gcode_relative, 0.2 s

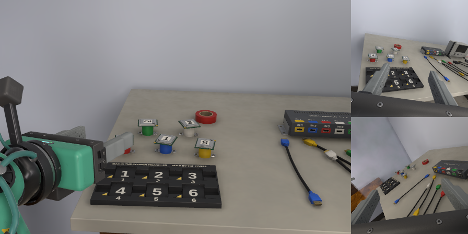R 591 -102 224, 37 92 -7, 87 -38 -32, 110. L 308 626 210, 95 -30 -11, -30 -95 9, 69. Camera -196 465 455, 92 10 -38, 12 -99 3

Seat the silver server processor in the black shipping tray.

T2 G91 G1 X31.5 Y-3.8 Z-10.4 A1.6 B6.2 C0.6 S61.8
